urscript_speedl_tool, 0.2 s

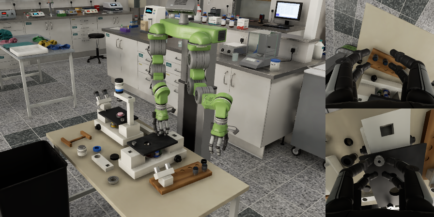R 1 821 1584, 0 100 0, 47 0 -89, 28, tips 18 -23 147, 18 22 147, -18 12 144, -18 -12 144. L 287 790 1348, -1 100 0, -53 0 -85, 45, tips 19 31 146, 18 -30 147, -18 -31 146, -18 30 147. Base. Camera 976, 1 39 92, 100 -2 0

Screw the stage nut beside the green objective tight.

speedl(in_tool([0.010, 0.040, -0.001, 0.00, -0.02, -2.14]), a=5) # right
rq_move(191) # right
set_thumb([0.000, 0.000, 0.000]) # right
set_index([0.000, 0.000, 0.000]) # right
set_middle([0.000, 0.021, 0.008]) # right
set_ring([0.000, -0.021, 0.008]) # right
speedl(in_tool([0.000, 0.000, 0.000, 0.00, 0.00, 0.00]), a=5) # left
rq_move(164) # left
set_thumb([0.000, 0.000, 0.000]) # left
set_index([0.000, 0.000, 0.000]) # left
set_middle([0.000, 0.000, 0.000]) # left
set_ring([0.000, 0.000, 0.000]) # left
set_base([0.000, 0.000, 0.00])
